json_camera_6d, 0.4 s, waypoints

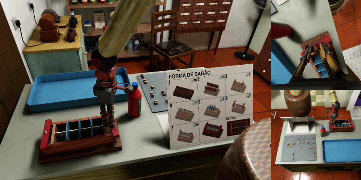R -102 117 781, -2 79 61, -17 60 -78, 31. Base. Camera 678, 1 -79 -61
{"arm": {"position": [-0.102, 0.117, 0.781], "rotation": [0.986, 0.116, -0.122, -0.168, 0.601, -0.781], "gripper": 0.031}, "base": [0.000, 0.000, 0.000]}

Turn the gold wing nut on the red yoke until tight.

{"arm": {"position": [-0.101, 0.118, 0.783], "rotation": [0.985, 0.123, -0.125, -0.174, 0.603, -0.778], "gripper": 0.000}, "base": [0.000, 0.000, 0.000]}
